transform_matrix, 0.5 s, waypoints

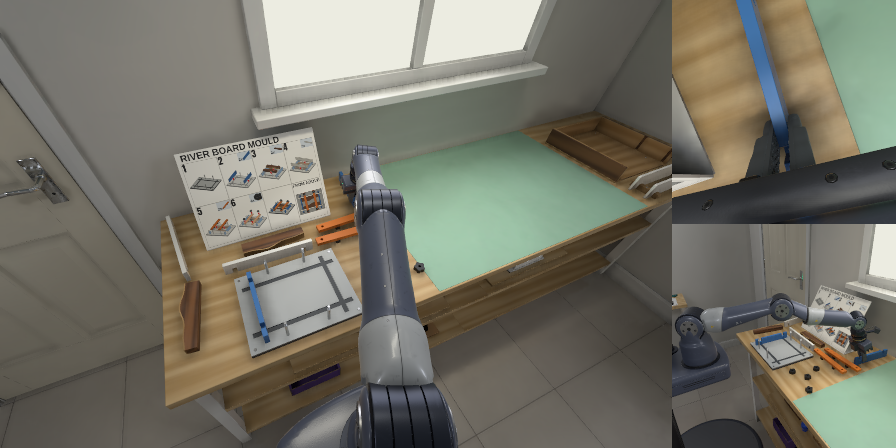R 756 -296 808, 31 -3 -95, -12 -99 -1, 12. Base. Camera 16 118 1524, 64 -30 -71, -42 -91 0
matrix: 0.944 -0.122 0.308 0.756 -0.119 -0.992 -0.029 -0.296 0.309 -0.009 -0.951 0.808; gripper: 0.012
base: 0.000 0.000 0.000

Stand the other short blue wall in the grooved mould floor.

matrix: 0.961 0.107 0.254 0.725 0.119 -0.992 -0.033 -0.302 0.248 0.062 -0.967 0.862; gripper: 0.000
